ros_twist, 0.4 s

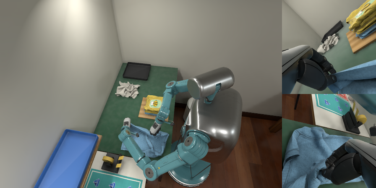R 325 111 71, -10 -15 -98, 49 85 -18, 0, tips 15 42 122, 21 55 125, 4 52 123. L 561 122 55, 16 -29 -94, -46 82 -33, 0, tips 16 -42 123, 22 -55 125, 4 -55 124. Base. Camera 168 592 1195, 30 -54 -78, -90 -42 -5

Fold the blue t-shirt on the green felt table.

right_twist: {linear: {x: 0.023, y: -0.062, z: 0.026}, angular: {x: 0.01, y: -0.13, z: -0.26}}
right_gripper: {position: 0.000}
right_thumb: {thumb_x: 0.000, thumb_y: 0.000, thumb_z: 0.000}
right_index: {index_x: 0.000, index_y: 0.000, index_z: 0.000}
right_middle: {middle_x: 0.000, middle_y: 0.000, middle_z: 0.000}
left_twist: {linear: {x: 0.012, y: -0.035, z: 0.013}, angular: {x: 0.13, y: 0.07, z: 0.00}}
left_gripper: {position: 0.000}
left_thumb: {thumb_x: 0.000, thumb_y: 0.000, thumb_z: 0.000}
left_index: {index_x: 0.000, index_y: 0.000, index_z: 0.000}
left_middle: {middle_x: 0.000, middle_y: 0.000, middle_z: 0.000}
cmd_vel: {linear: {x: 0.000, y: 0.000}, angular: {z: 0.000}}
